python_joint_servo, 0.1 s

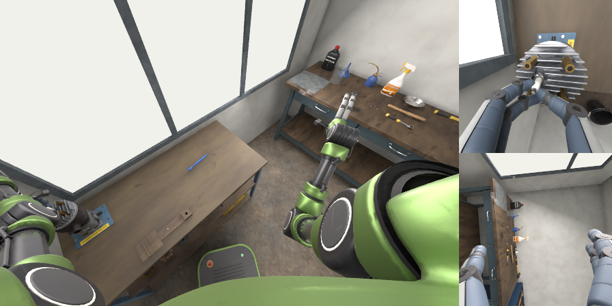R joints 40 10 121 0 -80 0, 547 -611 537, 77 -64 0, 0 0 100, 126, tips 0 -87 139, 12 86 140, -12 85 140. L joints 50 54 31 -16 -108 -25, 484 745 288, 16 18 -97, -89 -40 -23, 0, tips 0 6 143, 12 -9 147, -12 2 143. Torso joints 834. Base. Camera 104 -12 1029, 56 -13 -82, -22 -98 0
right.servo_j([0.705, 0.170, 2.109, 0.007, -1.404, -0.006])
right.gripper.move(0.126)
right.move_thumb(0.000, -0.087, 0.139)
right.move_index(0.012, 0.086, 0.140)
right.move_middle(-0.012, 0.085, 0.140)
left.servo_j([0.872, 0.949, 0.542, -0.283, -1.876, -0.435])
left.gripper.move(0.000)
left.move_thumb(0.000, 0.006, 0.143)
left.move_index(0.012, -0.009, 0.147)
left.move_middle(-0.012, 0.002, 0.143)
torso.move(0.834)
base.move(0.000, 0.000, 0.000)

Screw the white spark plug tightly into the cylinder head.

right.servo_j([0.708, 0.171, 2.106, 0.010, -1.402, -0.008])
right.move_index(0.012, 0.087, 0.139)
right.move_middle(-0.012, 0.086, 0.139)
left.servo_j([0.818, 0.905, 0.617, -0.572, -1.752, -0.959])
left.move_thumb(0.000, -0.017, 0.129)
left.move_index(0.012, 0.016, 0.132)
left.move_middle(-0.012, 0.015, 0.135)
base.move(0.000, 0.000, -0.001)
